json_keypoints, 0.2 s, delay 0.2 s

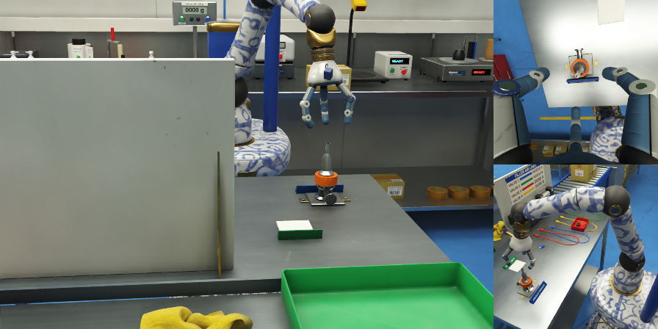R 511 210 1067, 21 9 -97, -59 -78 -20, 90, tips 0 -53 146, 46 27 146, -45 26 146. Base. Camera 1826 -144 1400, -94 11 -32, 11 99 1
{"arm": {"points": [486.4, 199.4, 1183.7, 543.5, 252.8, 1077.5, 478.6, 167.2, 1056.0], "thumb": [0.0, -52.8, 146.3], "index": [46.0, 26.7, 146.4], "middle": [-45.4, 26.3, 146.2]}, "base": [0.0, 0.0, 0.000]}

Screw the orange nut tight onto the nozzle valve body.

{"arm": {"points": [451.0, 183.1, 1205.0, 529.7, 248.4, 1121.6, 476.5, 163.2, 1077.0], "thumb": [0.0, -52.9, 146.3], "index": [46.4, 26.6, 146.2], "middle": [-45.4, 26.9, 146.2]}, "base": [0.0, -0.1, 0.000]}
